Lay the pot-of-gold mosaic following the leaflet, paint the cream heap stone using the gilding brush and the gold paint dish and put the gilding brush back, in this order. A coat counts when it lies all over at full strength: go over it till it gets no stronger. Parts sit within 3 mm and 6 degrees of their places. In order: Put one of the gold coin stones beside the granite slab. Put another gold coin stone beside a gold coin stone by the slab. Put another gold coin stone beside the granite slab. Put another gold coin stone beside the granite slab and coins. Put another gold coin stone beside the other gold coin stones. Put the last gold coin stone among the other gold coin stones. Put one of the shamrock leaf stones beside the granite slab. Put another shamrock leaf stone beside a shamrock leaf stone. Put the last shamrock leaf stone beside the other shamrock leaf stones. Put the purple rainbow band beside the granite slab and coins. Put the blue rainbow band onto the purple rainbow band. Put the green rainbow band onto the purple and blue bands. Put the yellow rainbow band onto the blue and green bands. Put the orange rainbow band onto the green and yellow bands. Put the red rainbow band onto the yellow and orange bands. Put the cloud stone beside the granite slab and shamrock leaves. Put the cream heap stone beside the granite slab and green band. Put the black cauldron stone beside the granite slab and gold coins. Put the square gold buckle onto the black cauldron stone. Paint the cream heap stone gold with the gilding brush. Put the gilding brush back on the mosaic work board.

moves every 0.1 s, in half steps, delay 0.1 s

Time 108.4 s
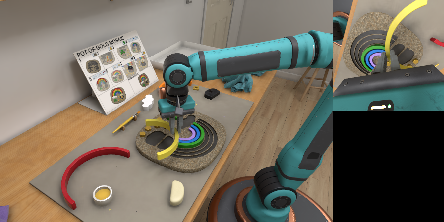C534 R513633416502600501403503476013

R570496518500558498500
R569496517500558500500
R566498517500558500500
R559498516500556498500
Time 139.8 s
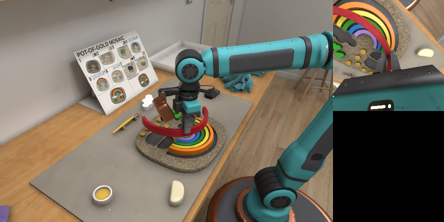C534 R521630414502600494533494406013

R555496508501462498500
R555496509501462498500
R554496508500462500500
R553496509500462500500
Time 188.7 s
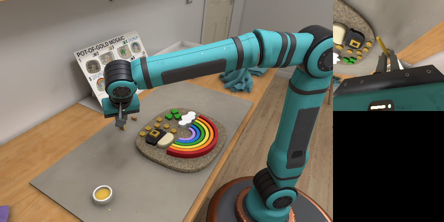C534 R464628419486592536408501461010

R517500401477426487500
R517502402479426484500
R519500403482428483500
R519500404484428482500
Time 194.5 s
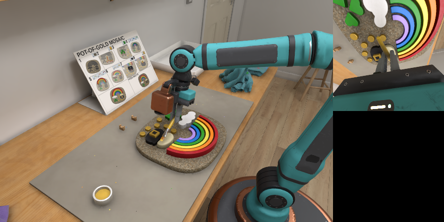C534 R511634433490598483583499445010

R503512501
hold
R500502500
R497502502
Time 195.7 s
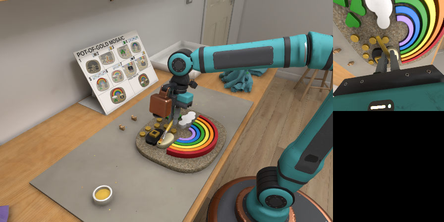C534 R509638434490598483584500445010

R496500505
R496500505
R498498504
R498498504
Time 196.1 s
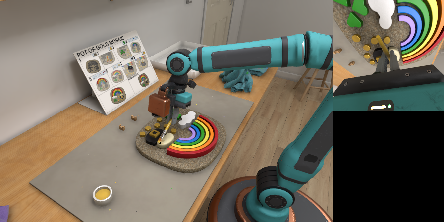C534 R508638435490598484584499445010

R498498504502500499500
R498498504
R499498506
R502498506
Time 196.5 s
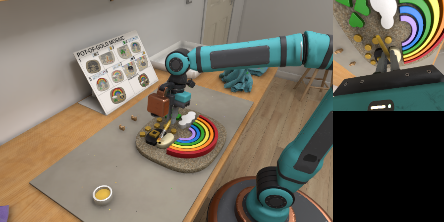C534 R507638436491598484584499445010

R503498508
hold
R503498505
R505498504
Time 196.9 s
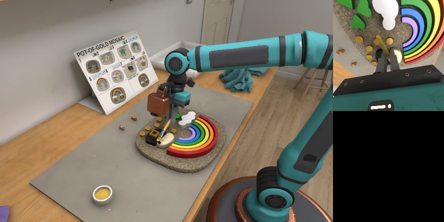C534 R507638437491598484584499445010

R506498506
R506498506
R506498506503500501500
R506498506
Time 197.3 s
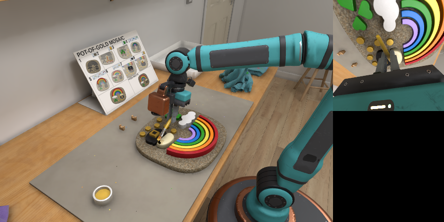C534 R508638438490598484584499445010

R508498504
R508498504
R508498504
R506498506501498497500
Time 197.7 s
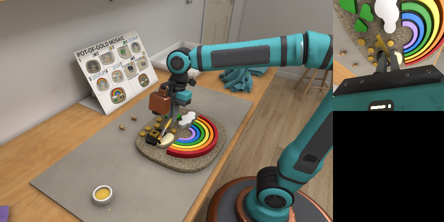C534 R509638439490598485583500445010

R506498506
R506500506
R506500506502500499500
R508500505
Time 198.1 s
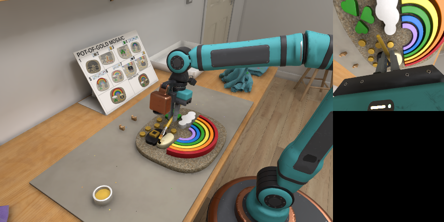C534 R509638440491598485584499445010

R506498506
R508498504
R506498506
R505498504
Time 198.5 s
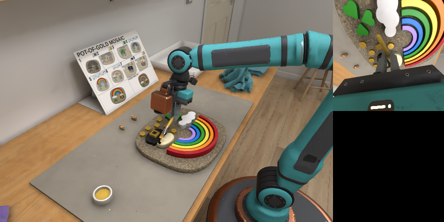C534 R510638441491599485584500445010

R506498506502500499500
hold
R508498505
R508498504
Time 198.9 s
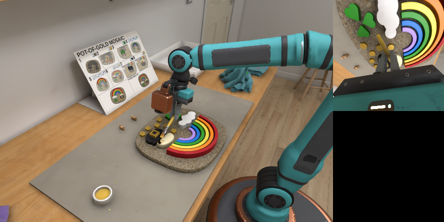C534 R511638442491599486584500445010

R506500506
R506500506
R506500506
R506498506
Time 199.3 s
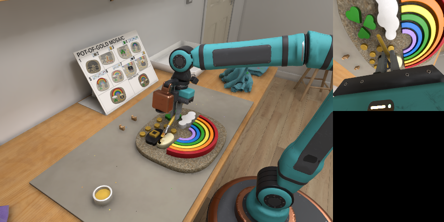C534 R512638443491599486584500445010

R508498504
R506498506502498499500
hold
R505498504
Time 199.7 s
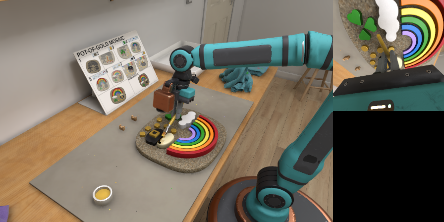C534 R512638444491599486584500445010

R507498503502500499500
R508498505
R508498505
R506500506
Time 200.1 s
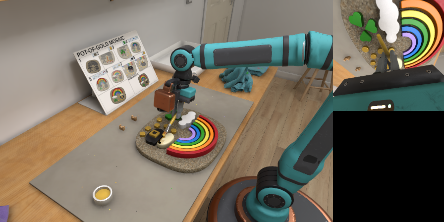C534 R513638445491599486584500445010

hold
hold
hold
hold
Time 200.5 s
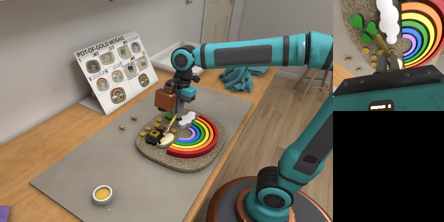C534 R513638446491599486584500445010

R506498501
R507498503
R508498504
R506498506
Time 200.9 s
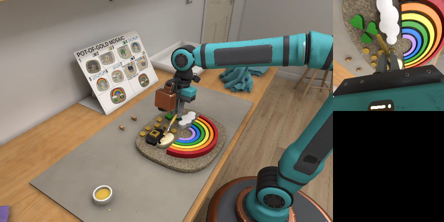C534 R514638446491599487584500445010

R506498506
R506498506
R507498503502500499500
R507498503
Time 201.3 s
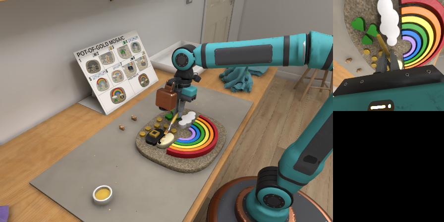C534 R514638447492599487584500445010

R507498503
R506498506502498499500
R506498506
R506498506
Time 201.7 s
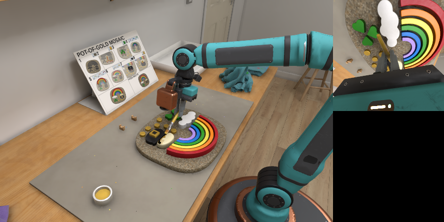C534 R515638448492599487583500445010

R508500505
hold
R507498503
R508498502502500499500
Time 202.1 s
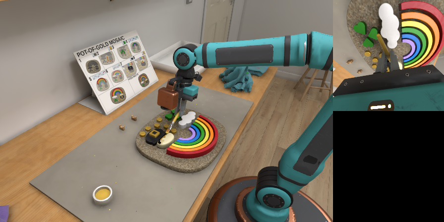C534 R516638449492599487584500445010

R511498502
R510498501
R510498501
R511498498
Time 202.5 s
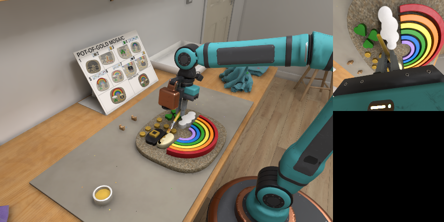C534 R517638449492599488584500445010

R511500498
R511500495
R508500494501498497500
R508500494
